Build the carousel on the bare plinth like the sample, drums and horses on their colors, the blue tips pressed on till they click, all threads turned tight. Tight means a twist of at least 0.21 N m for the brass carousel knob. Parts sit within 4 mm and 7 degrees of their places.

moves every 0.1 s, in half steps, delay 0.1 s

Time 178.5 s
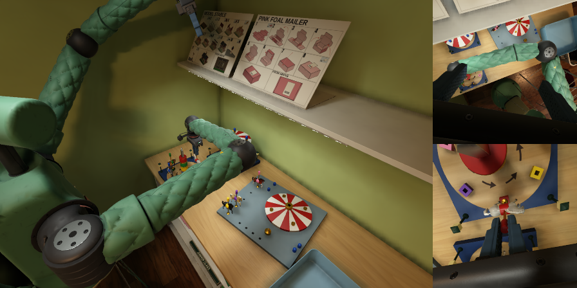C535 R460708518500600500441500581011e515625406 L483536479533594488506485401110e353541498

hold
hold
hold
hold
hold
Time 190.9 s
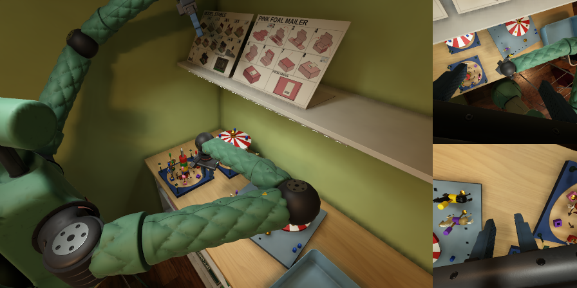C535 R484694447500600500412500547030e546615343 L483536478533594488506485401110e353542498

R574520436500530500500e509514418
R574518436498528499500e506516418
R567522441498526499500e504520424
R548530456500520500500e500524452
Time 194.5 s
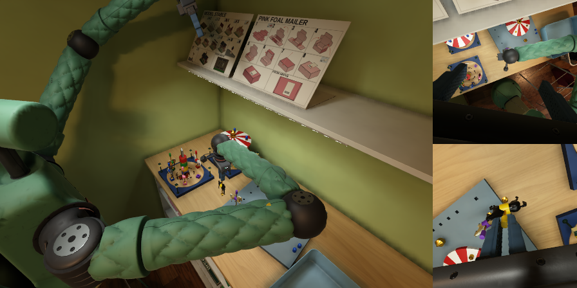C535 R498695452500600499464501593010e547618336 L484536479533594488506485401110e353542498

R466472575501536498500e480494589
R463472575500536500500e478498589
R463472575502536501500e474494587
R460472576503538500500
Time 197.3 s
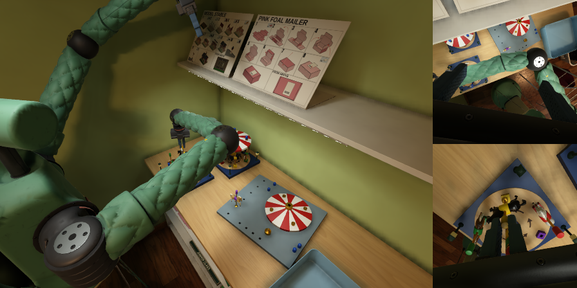C535 R439702527501600500599499510011e500617420 L483536479533594488506485401110e353542497

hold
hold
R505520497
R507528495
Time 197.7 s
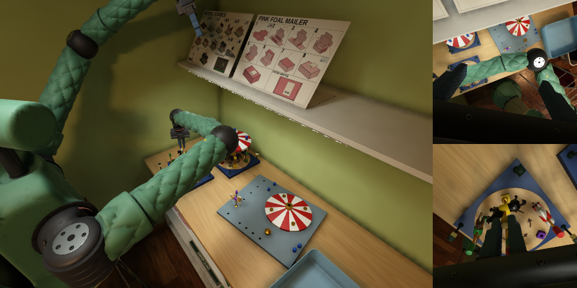C535 R439702527501600500599499510011e500618421 L483536479533594488506485401110e353542497

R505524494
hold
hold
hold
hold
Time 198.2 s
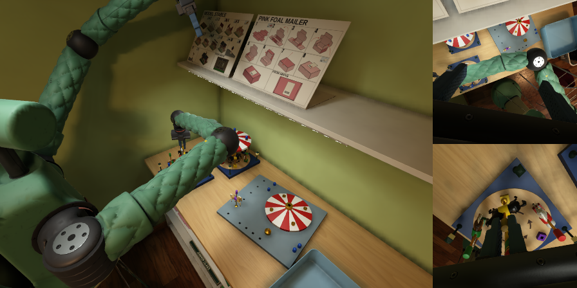C535 R439704527500600500599500510011e501619420 L483536479533594488506485401110e353542497

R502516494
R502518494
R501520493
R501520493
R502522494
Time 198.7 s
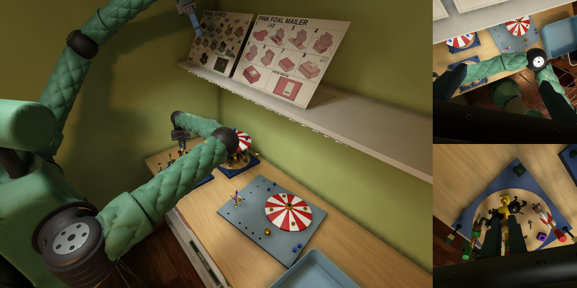C535 R439704527500600500599500510011e501619420 L483536479533594488506485401110e353542497

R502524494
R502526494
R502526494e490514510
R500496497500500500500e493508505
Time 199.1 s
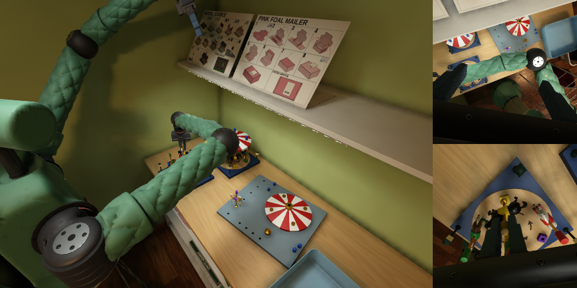C535 R439706527500600500600500510012e501620420 L483536479533594488506485401110e353542497

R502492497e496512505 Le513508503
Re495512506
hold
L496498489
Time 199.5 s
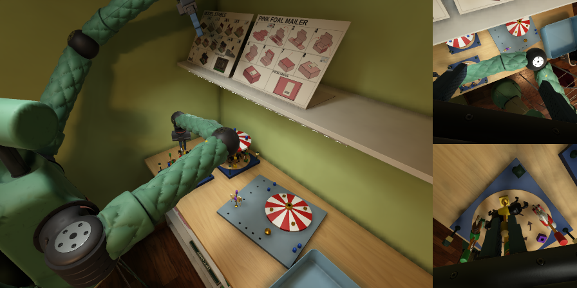C535 R440706527500600500600500510011e501620420 L483536479533594488506485401110e353542497

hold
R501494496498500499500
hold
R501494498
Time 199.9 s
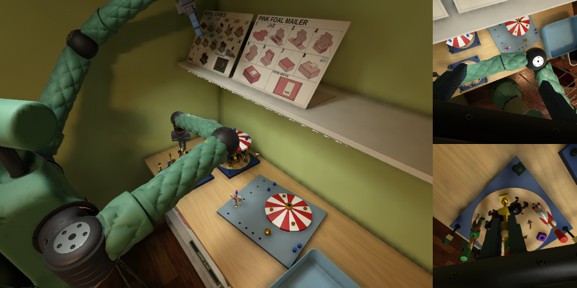C535 R439705527501600499600499510011e501619420 L483536479533594488506485401110e353542497

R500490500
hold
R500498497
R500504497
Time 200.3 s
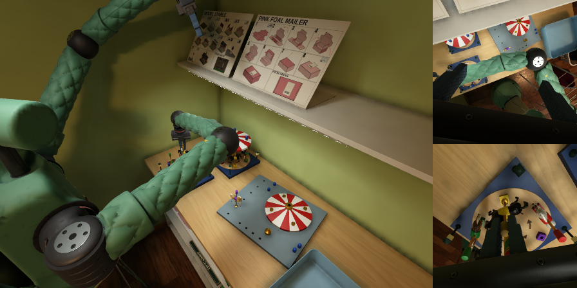C535 R439705527501600499600499510011e501619420 L483536479533594488506485401110e353542497

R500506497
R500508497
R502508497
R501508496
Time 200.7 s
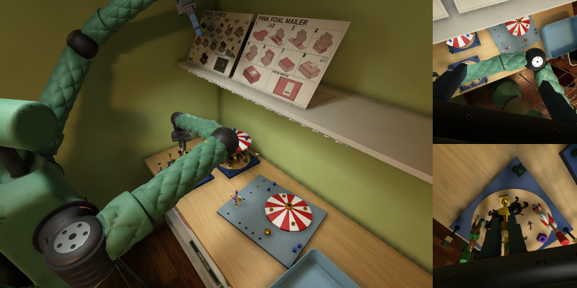C535 R439706527501600499599499510011e500620421 L483536479533594488506485401110e353542497

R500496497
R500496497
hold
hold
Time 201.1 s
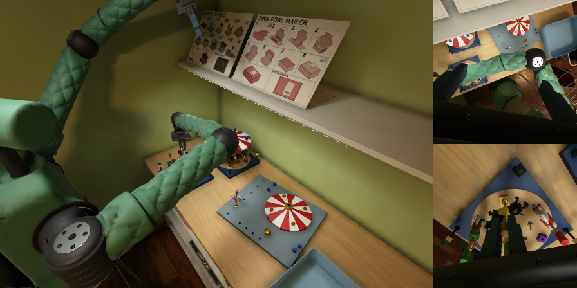C535 R439706527501600499600499510011e500620421 L483536479533594488506485401110e353542497

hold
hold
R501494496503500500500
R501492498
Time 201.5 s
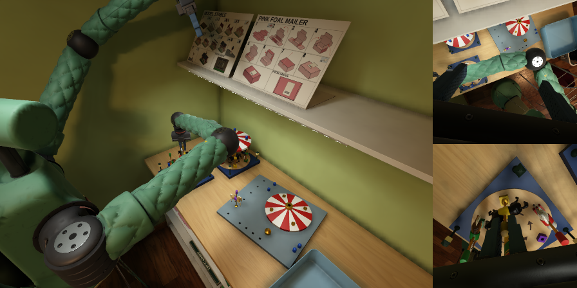C535 R439706527501600500600499510011e500620421 L483536479533594488506485401110e353542497

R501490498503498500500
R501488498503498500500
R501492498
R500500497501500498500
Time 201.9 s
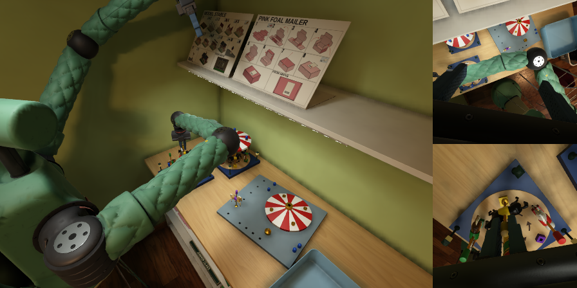C535 R440705527501600502599499511011e501619420 L483536479533594488506485401110e353542497

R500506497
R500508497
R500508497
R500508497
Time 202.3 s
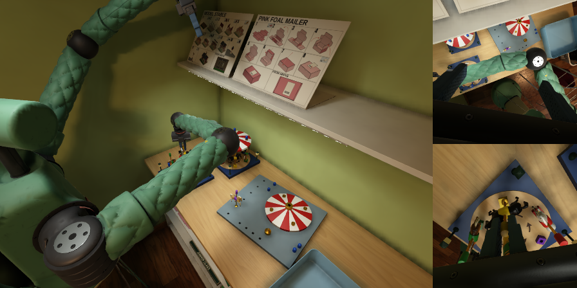C535 R440706528502600502599498511011e501620420 L483536479533594488506485401110e353542497

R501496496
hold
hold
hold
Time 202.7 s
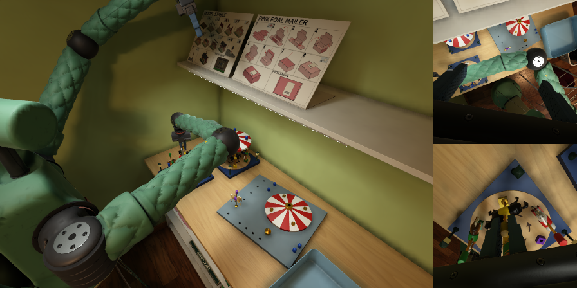C535 R440706527502600502599498511011e501620420 L483536479533594488506485401110e353542497

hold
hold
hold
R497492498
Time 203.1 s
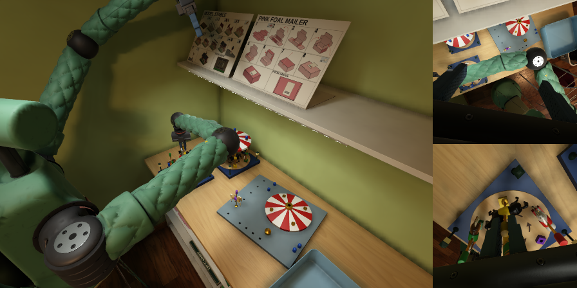C535 R440706527502600502599498511011e501620420 L483536479533594488506485401110e353542497

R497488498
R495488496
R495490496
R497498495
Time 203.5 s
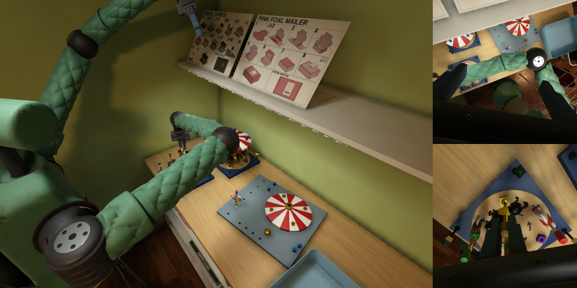C535 R439705527502600502599498511011e501619420 L483536479533594488506485401110e353542497

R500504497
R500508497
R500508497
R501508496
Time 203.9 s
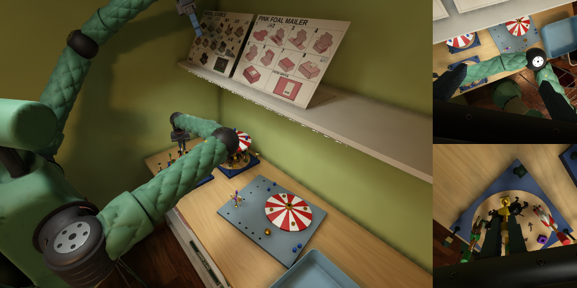C535 R439706527502600502599498511011e501620420 L483536479533594488506485401110e353542497

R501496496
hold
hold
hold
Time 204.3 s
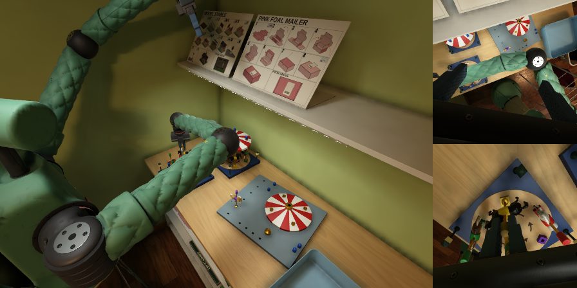C535 R439706527502600502599498511011e501620420 L483536479533594488506485401110e353542497

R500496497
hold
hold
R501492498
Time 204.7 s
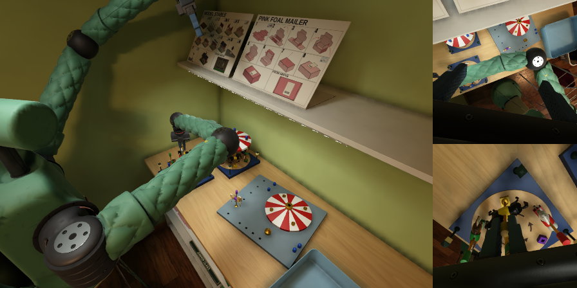C535 R439706527502600502599498511011e501620420 L483536479533594488506485401110e353542497

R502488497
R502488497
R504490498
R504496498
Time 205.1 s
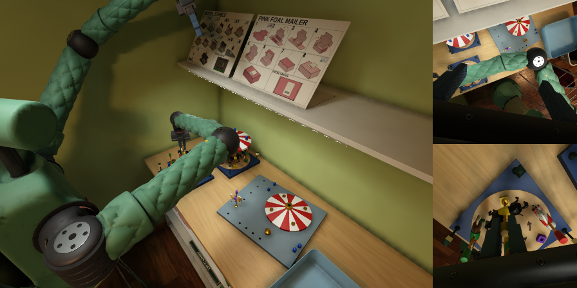C535 R439705527502600502599498511011e501619420 L483536479533594488506485401110e353542497

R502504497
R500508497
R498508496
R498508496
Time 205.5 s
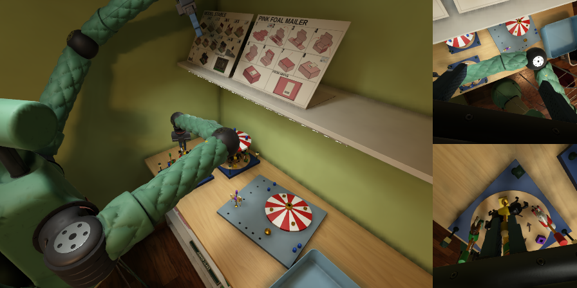C535 R440706527502600502599498511011e501620420 L483536479533594488506485401110e353542497

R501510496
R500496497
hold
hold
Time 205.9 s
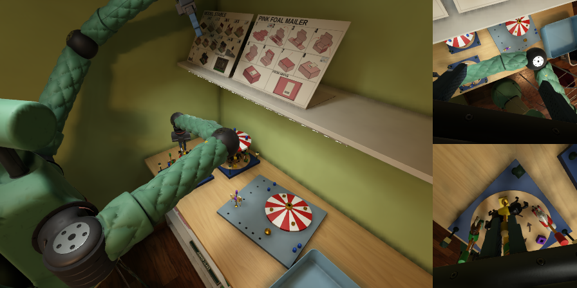C535 R440706527502600502599498511011e501620420 L483536479533594488506485401110e353542497

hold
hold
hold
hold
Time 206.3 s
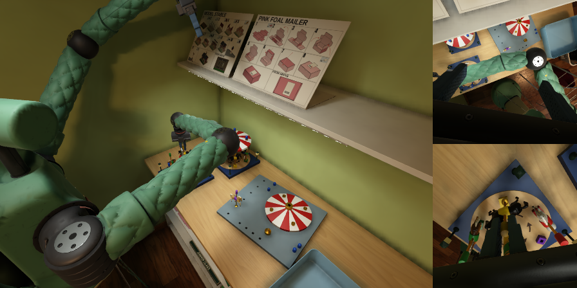C535 R440706527502600502599498511011e501620420 L483536479533594488506485401110e353542497

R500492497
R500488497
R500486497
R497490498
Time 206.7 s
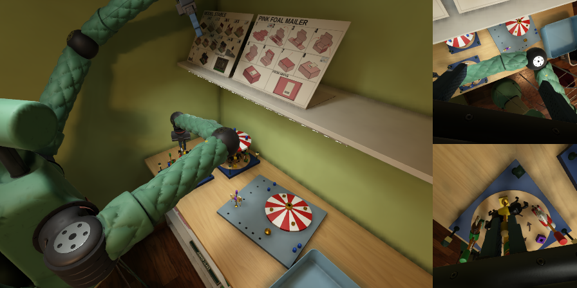C535 R440705527502600502599498511011e501619420 L483536479533594488506485401110e353542497

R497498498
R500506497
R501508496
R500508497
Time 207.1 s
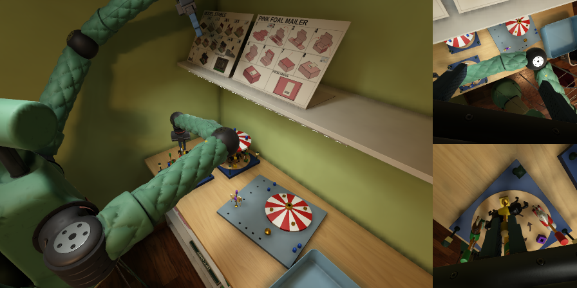C535 R439706527502600502599498511011e501620420 L483536479533594488506485401110e353542497

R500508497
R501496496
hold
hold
